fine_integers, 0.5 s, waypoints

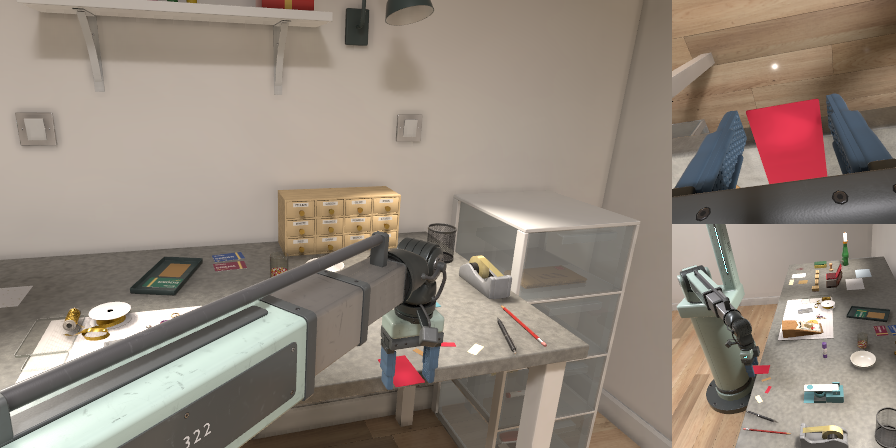R 588 430 9, 0 1 -100, -100 -1 0, 68. Camera 259 -220 510, 27 92 -30, 96 -27 3
58807,43020,870,-22322,22028,63,6770

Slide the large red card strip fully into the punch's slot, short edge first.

58789,43009,886,-22324,22034,62,5370
